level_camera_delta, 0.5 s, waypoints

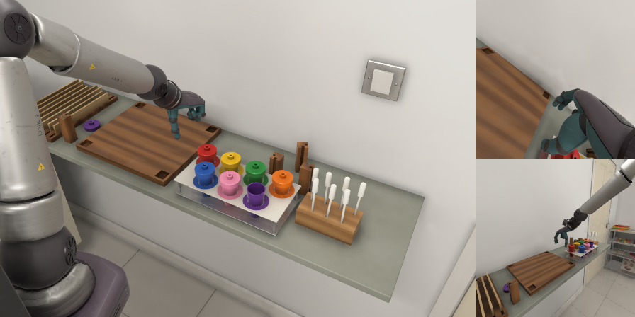R -143 638 928, 4 100 8, 48 -9 87, 68, tips 15 5 125, 24 88 125, 6 88 125, -10 40 66, -21 39 59. Base. Camera 762, 0 63 78, 100 1 0

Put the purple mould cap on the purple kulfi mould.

R316533597494480502501t500499500i500500500m500500500r500500500l500500500 B500500500
